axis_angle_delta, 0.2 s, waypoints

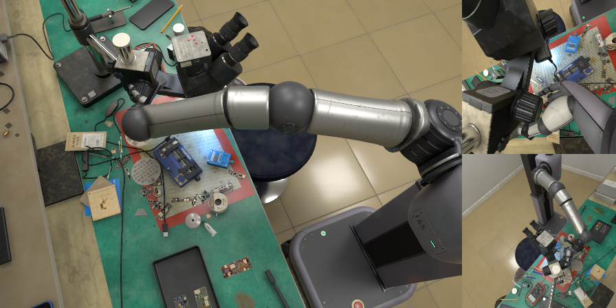R 560 -533 235, 18 -94 -30, -38 22 -90, 47, tips 13 -1 104, 12 79 105, 5 37 62, -9 34 56. Camera 534 -1 1029, -14 -36 -92, -93 36 0

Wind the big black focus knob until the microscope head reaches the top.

position: 0.0 0.0 0.0; gripper: 2.9; thumb: -0.1 1.4 0.0; index: 0.0 -1.3 0.0; middle: 0.0 -0.1 -0.1; ring: 0.0 0.0 -0.1
